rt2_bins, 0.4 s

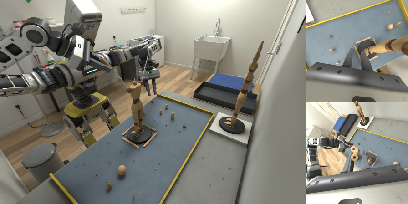R 430 -129 457, 35 72 -61, 70 -63 -33, 19. L 457 105 243, 41 -29 -87, -57 -82 1, 23. Base. Camera 867 -454 643, -49 68 -55, 82 58 -2

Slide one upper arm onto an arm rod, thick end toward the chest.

0 134 133 129 127 132 130 254 128 128 128 128 128 128 202 128 128 128
